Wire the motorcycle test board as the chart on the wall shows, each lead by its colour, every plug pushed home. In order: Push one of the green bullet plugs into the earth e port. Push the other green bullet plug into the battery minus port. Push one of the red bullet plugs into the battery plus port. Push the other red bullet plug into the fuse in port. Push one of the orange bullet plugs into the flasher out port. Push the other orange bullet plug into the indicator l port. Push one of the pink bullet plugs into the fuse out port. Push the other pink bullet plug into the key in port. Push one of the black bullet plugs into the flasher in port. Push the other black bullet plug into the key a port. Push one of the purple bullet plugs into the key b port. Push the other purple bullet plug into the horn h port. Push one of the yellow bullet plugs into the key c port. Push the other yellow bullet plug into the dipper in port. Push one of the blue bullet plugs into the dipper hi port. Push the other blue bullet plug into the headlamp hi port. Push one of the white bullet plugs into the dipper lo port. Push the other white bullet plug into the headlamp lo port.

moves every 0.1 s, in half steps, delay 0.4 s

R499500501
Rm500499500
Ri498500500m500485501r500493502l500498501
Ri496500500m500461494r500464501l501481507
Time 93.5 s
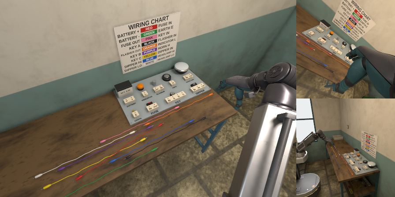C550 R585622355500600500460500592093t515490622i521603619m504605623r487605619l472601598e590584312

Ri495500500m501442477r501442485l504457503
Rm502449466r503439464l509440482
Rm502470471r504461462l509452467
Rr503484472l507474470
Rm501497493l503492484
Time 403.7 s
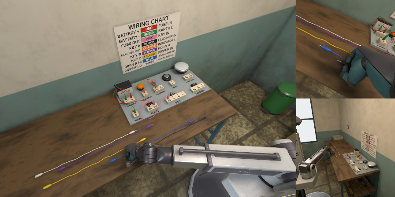C550 R472710320475594478452507588000t518539602i519563601m507533580r492529572l483530563e525663307

R501506499t500507496i500493499l500501499
R501504499i501493499m500500497l500501499
Rt501507497i501493499m500500497r500500497
R501502499
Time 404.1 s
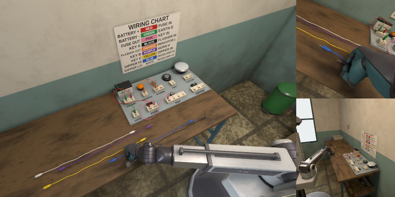C550 R472710320475594478452507588000t518540602i519563601m507532575r492528568l484530559e525663307

hold
R501498499t501508496i501493498r499501498
R503490500
R501482501
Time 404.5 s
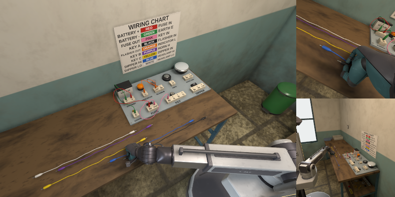C550 R472710320475594478452508588000t518541602i519562602m507532571r492528566l483531557e525663307

R501480504t501505497i501495499r500500498
R501484504t500503499i500498500
R501490501
Rt500503498
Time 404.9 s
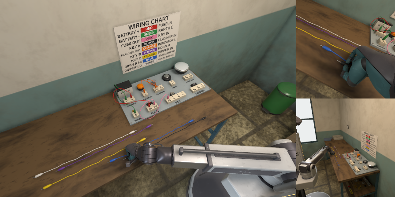C550 R472709320475594478452508587000t518541603i519562603m507532570r492529565l483531557e526662307

Ri501496498
R500498503
hold
hold
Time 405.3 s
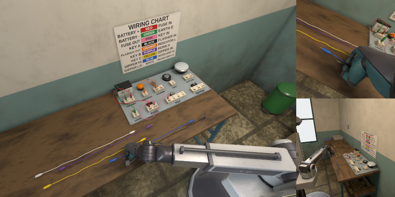C550 R472706320475594477452508587000t518540603i518562604m507532570r492529564l483531557e526659307

R517508500i500497499m500500501
R530518499t500502499i500498499m500501502r500501500l501500502
R527518499m500501503r500501501l501500503
R516514501m500501504r499501502l501500504
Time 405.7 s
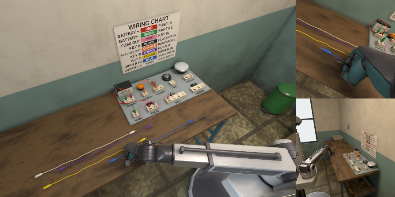C550 R472706320475594477452508587000t518540603i519562604m507532570r492529564l483531557e525659307

R507512501t500501499i500498499m500500504r499500502l500500504
R501508501i500499500l500500502
Rt500501500i500500501m500500499r500500499l500500499
R501506501t500501500i500501501r501500498
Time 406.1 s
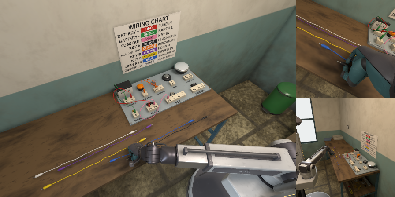C550 R475708319475594477452508587000t518540603i518562604m507533571r492529565l483531557e530661307

R501508501t500499500i500502501m500500498
R501510501
R501512501i499502502m500500499r500500499
Rt500499501m499503514r499502511l499501512
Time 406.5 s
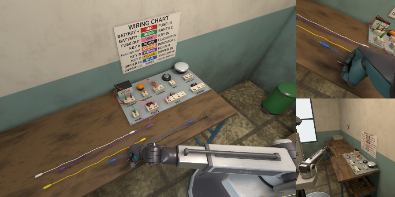C550 R477710319475594478452508587000t517539603i519562603m507533575r492529568l483531560e530662307

Rt500501500i499500502m499502511r499501509l500501510
Rt500502500i499499502m500501505r499500503l500500505
Rm500499496r500499496l501500497
Ri500499502
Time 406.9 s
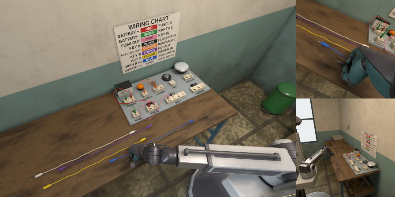C550 R477710319475594478452508587000t518539602i519562602m507533573r493529567l483531558e531663307

Rt500503499i500499501m500499496r500499496l502500496
Rm500499496r500499496l501500496
Ri500499501l501500498
R500508500t500501500m500500501r500500501l500500501
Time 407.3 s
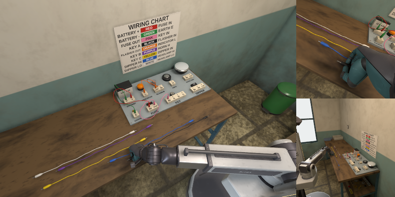C550 R477710319475594478452508587000t518538602i519561602m506534581r492530573l482531566e530663307

R500504500t500499500i500501500m500501503
R500486500r500501502l500500502
R500464500t500498501i500502501l500500502
R501450501
R503452503t500498500i499502500
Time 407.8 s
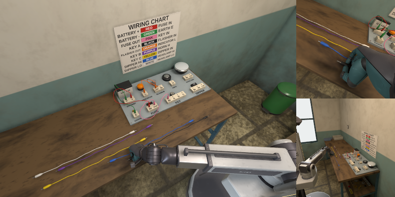C550 R477710319475594478452508587000t518539602i519561601m506533576r492529569l483531561e530663307

R500470503t500496500i499502501m500501503r500500502l500500502
R500488503t500495501i499501502m500501505r499501503
Rm500501505l500500502
Rm500501503r499501503l500501502
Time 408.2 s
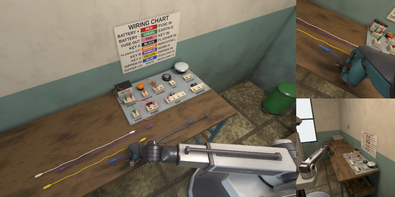C550 R477703319475594477452508587000t518536603i519563602m506534579r492530572l483531563e530658307

Ri500500501m500501503r500501503l500501502
Rm500501503l500501502
R500498503m500501502l500501504
R500488508r500500501
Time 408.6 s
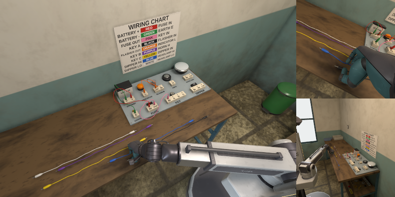C550 R477700319475594477452508587002t518532604i518564604m507534583r492530574l483531565e530654307

R500478514
R499480516l500500502
R499490516
R499496516
R499498513
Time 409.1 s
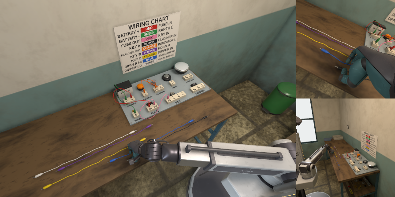C550 R477699319475594477452508587004t518531604i518565605m507536586r491531578l482532569e530654307

R500498508
hold
hold
hold
